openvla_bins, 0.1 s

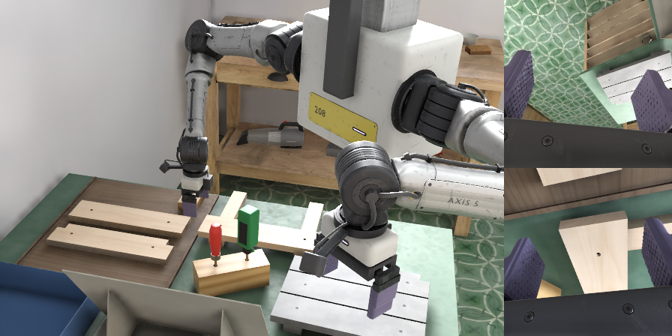R -161 100 1787, -1 87 50, 25 -48 84, 94. L 140 162 861, -2 87 50, -60 -41 69, 94. Base. Camera 1088, 2 -87 -50

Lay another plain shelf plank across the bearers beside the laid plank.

110 124 131 128 128 128 255 128 128 128 128 128 128 255 128 128 128
